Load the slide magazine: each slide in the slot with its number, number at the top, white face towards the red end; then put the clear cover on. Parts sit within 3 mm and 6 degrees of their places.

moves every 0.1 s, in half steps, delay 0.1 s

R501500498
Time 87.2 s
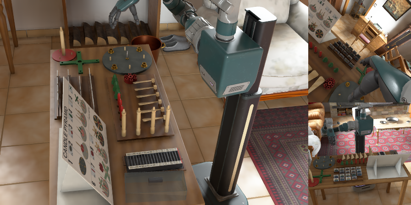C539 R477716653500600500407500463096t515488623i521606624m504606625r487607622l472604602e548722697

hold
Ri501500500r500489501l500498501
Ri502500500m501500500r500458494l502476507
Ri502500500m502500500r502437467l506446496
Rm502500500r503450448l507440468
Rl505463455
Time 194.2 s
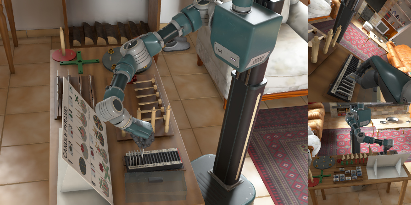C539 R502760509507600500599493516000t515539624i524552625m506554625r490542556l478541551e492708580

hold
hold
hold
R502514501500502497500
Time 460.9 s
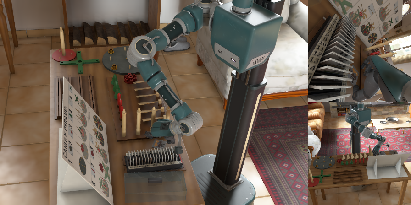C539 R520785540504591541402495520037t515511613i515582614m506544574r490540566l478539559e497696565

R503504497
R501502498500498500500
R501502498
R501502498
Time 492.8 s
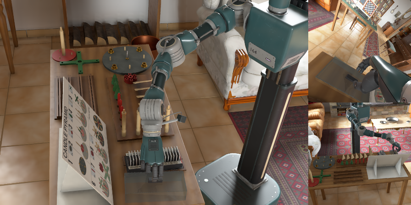C539 R515761476500600500511500401031t515524624i524570625m507570625r490540566l479539559e526704581

hold
R505516504t500505500i500495500m500495500
R505530507
R505540507t500505500i500494500m500495500
R503536503t500505500i500494500m500495500
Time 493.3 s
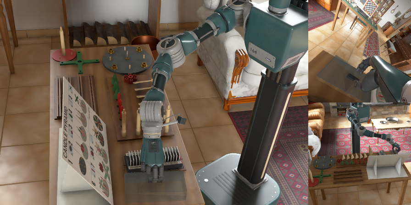C539 R516765477500600500511500401024t515527624i524566626m507566625r490540566l479539559e526706581

R504528501i500494500m500495500
R503516500t500504500i500494500m500495500
Rt500504500m500494500
R504502501t500505500i500500499m500494500
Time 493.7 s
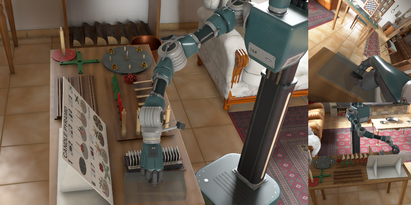C539 R516771477500600500511500401013t515532625i524560626m507560626r490540566l479539559e528709580

Rt500503499i500497499m499499499
Rt501508497i499494498m499497497r500501498l500500499
Rt501513495i499492497m499495496r500500497l501500497
Rm500494497
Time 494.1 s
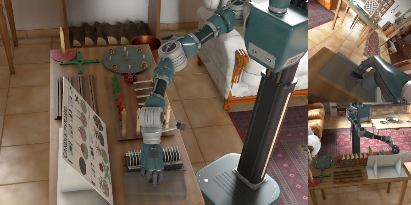C539 R516771477500600500511500401011t515533624i524559626m506559625r490540565l479539559e528709580

R503498500r500500497l501501497
R503488500i498492498r500500497
R504474501l500500498
R503452505r500500497l500500498e484474507
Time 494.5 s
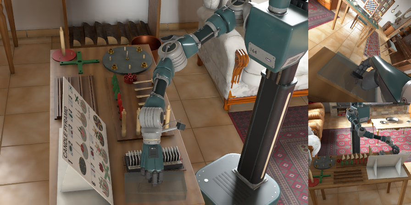C539 R516771477500600500511500401010t515534624i524558625m507559625r490540561l479540555e528709580

R501440514500498500500e477466515
R500430534500496500500r500501497l500501498
R501434555500496500500
R498444574500494500500
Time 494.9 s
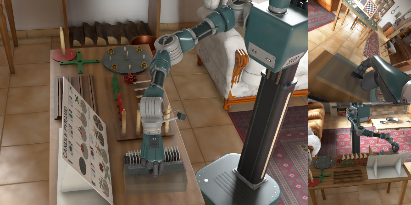C539 R516760480500600500512500401009t515534624i524558626m507559625r491540558l479540553e523703585

R499458582501494498500r499501499l500501498
R500472588501492498500
R500484588501492498500
R500498578501494498500r500501499
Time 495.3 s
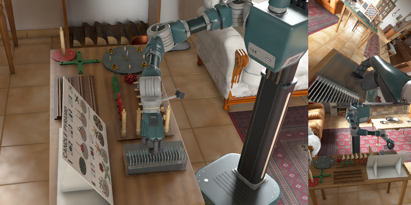C539 R515751497500600500516500401009t515534624i524558626m507559625r490542557l478542551e516700603

R501506561500494500500
R502512538e496502533
R502512517e499500514
R501508506
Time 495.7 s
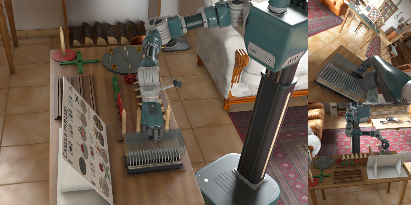C539 R514752510500600499521499402009t515534624i524558626m507559625r490542556l478542551e514701615

R503504503
hold
hold
Rt503513496r500501500
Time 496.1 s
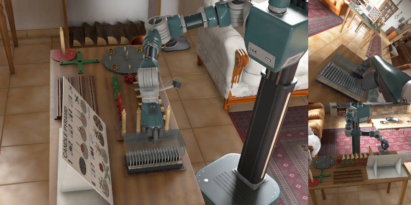C539 R514753511500600500521500402009t515534624i524558626m507559625r490542556l478542551e514701616

hold
hold
R504504501498504499500
R506510502495506496500
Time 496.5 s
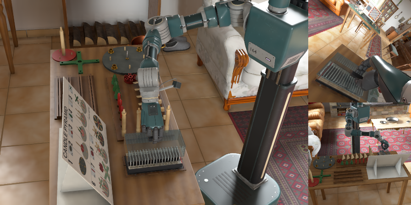C539 R514753511500600500521500402009t515534624i524558626m507559625r490543556l478542551e514701616

R506512502497506497500
R503512500
R503520500
R503528500
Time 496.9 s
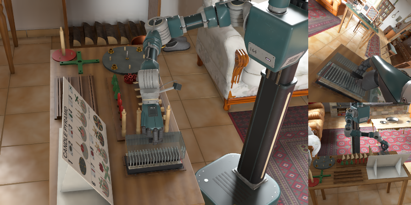C539 R515756511502600498517498401009t515534624i524558626m507558625r490543556l478542551e514703617

R503532500
R503530500
R503528500
R504526501
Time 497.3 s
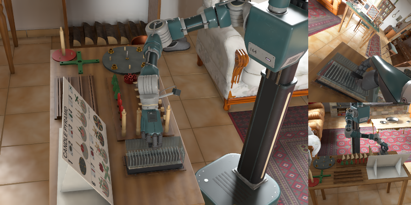C539 R515762511502600498517498401009t515534624i524558626m507558625r490543556l478542551e515706617

R504524501
R502530504
R502534501
R500528500t501512497
